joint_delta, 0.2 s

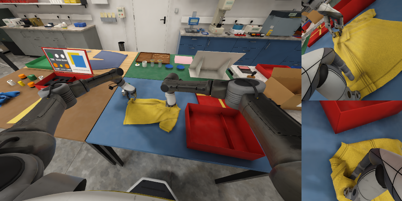R joints 78 28 -87 80 88 -77 -139, 698 -44 30, 47 24 -85, -76 -39 -53, 6, tips 16 36 134, 16 69 135, 7 47 73, -11 44 65. L joints 58 49 -59 71 110 -67 -69, 697 258 30, 0 0 -100, -1 100 0, 14, tips 15 -29 134, 16 -72 135, 7 -47 80, -11 -43 71. Torso joints 746. Base. Head 9 46. Camera 137 14 625, 69 10 -72, 15 -99 0

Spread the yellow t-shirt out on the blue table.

R500500500500500500500501t500500500i500500500m500500502r500500502 L500500500500500500500501t500501500i500500500m500500500r500500499 B500500500 E500500
